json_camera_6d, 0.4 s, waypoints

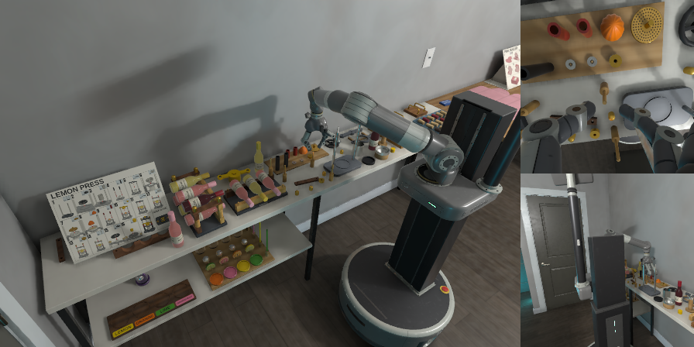R 286 -145 1748, 5 78 62, 94 -25 24, 35, tips 0 -30 176, 30 124 157, 0 28 178, -30 125 157. Base. Camera 1906, -1 -79 -62
{"arm": {"position": [0.286, -0.145, 1.748], "rotation": [-0.348, -0.573, 0.742, 0.936, -0.252, 0.244], "gripper": 0.035, "thumb": [0.000, -0.030, 0.176], "index": [0.030, 0.124, 0.157], "middle": [0.000, 0.028, 0.178], "ring": [-0.030, 0.125, 0.157]}, "base": [0.000, 0.000, 0.000]}

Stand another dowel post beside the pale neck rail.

{"arm": {"position": [0.286, -0.073, 1.803], "rotation": [-0.348, -0.580, 0.737, 0.937, -0.252, 0.244], "gripper": 0.035, "thumb": [0.000, -0.030, 0.176], "index": [0.030, 0.124, 0.157], "middle": [0.000, 0.028, 0.178], "ring": [-0.030, 0.125, 0.157]}, "base": [0.000, 0.000, 0.000]}
